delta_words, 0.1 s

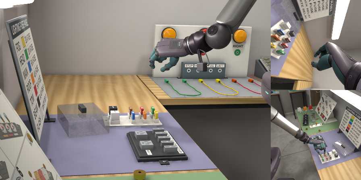R 84 212 1229, -26 68 68, -96 -28 -8, 9, tips 15 30 125, 15 64 125, 6 44 74, -10 40 66, -21 39 59. Camera 1231, 1 23 97, 100 -3 0

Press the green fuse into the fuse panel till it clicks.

R left 10 down 38 near 22 tipaway 4 ccw 3 tipright 11 open 1t500500500i500500500m500500500r499500500l499500500
